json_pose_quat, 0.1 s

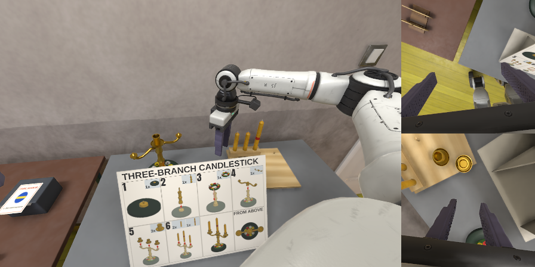R 454 -398 186, 0 0 -100, -36 93 0, 46. L 470 170 383, 0 0 -100, 0 -100 0, 128. Base. Head -38 37. Camera 139 -53 598, 63 -49 -60, -61 -79 0
{"right": {"position": [0.454, -0.398, 0.186], "rotation": [0.000, 0.186, -0.983, 0.002], "gripper": 0.046}, "left": {"position": [0.470, 0.170, 0.383], "rotation": [0.001, 1.000, 0.000, 0.000], "gripper": 0.128}, "base": [0.000, 0.000, 0.000], "head": [-0.661, 0.644]}

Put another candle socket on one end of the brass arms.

{"right": {"position": [0.421, -0.431, 0.152], "rotation": [0.004, 0.373, -0.928, 0.000]}, "left": {"position": [0.470, 0.170, 0.384], "rotation": [0.000, 1.000, 0.000, 0.000]}, "head": [-0.658, 0.644]}
